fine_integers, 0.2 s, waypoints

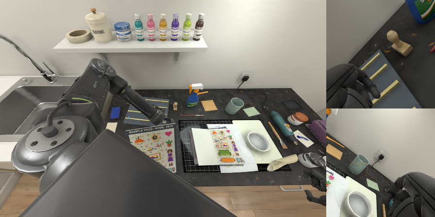R 378 -378 235, 28 9 -95, 91 28 30, 22, tips 14 15 90, 14 63 92, 6 37 62, -8 34 55, -18 33 50. L 427 239 66, 0 0 -100, -91 -42 0, 14, tips 14 -21 91, 14 -58 91, 5 -36 62, -9 -33 55, -18 -33 50. Base. Head 31 54. Camera 114 38 696, 50 30 -81, 52 -85 0
37779,-37849,23458,17500,23653,3603,2206,1367,1539,9028,1364,6348,9165,563,3661,6192,-829,3385,5530,-1794,3262,4976,42715,23864,6585,26497,-16862,11,1357,1407,-2106,9061,1408,-5820,9147,507,-3627,6189,-851,-3329,5511,-1803,-3306,4977,0,0,0,5494,9497

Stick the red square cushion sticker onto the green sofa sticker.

37802,-37902,23419,17507,23654,3594,2252,1368,1524,9027,1372,6311,9180,564,3661,6200,-831,3391,5524,-1775,3262,4978,42175,24276,6437,26421,-16976,-5,1366,1420,-2100,9068,1463,-5840,9147,508,-3630,6160,-853,-3329,5517,-1783,-3307,4970,2,10,3,5481,9488
